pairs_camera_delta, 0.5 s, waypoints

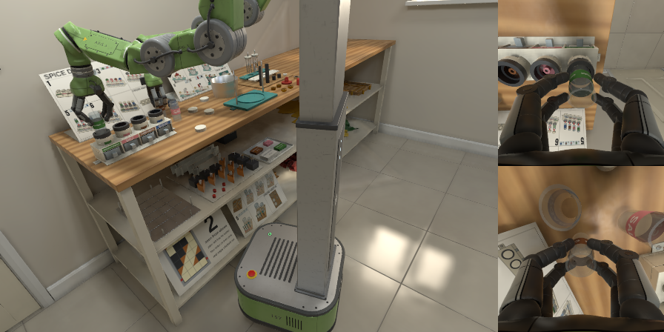R -414 -284 1317, 9 84 53, 55 40 -73, 17, tips 19 -16 145, 18 17 145, -18 16 145, -18 -16 145. L -522 -163 974, -5 81 58, -68 40 -61, 35, tips 19 26 146, 18 -25 146, -18 -27 146, -18 26 146. Base. Camera 1333, -9 -84 -53

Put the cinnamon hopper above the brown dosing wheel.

R: position x=-3 y=-24 z=-32 rotation rx=-0.1 ry=+2.4 rz=+2.4 grip=-15 thumb thumb_x=-1 thumb_y=+17 thumb_z=-8 index index_x=+0 index_y=-24 index_z=-11 middle middle_x=+0 middle_y=-23 middle_z=-11 ring ring_x=+0 ring_y=+23 ring_z=-11 | L: position x=-3 y=-27 z=-17 grip=+2 thumb thumb_x=+0 thumb_y=+0 thumb_z=+1 index index_x=+0 index_y=-2 index_z=+1 middle middle_x=+0 middle_y=-1 middle_z=+0 ring ring_x=+0 ring_y=+0 ring_z=+0 | base forward=+0 left=+0 turn_left=+0.0
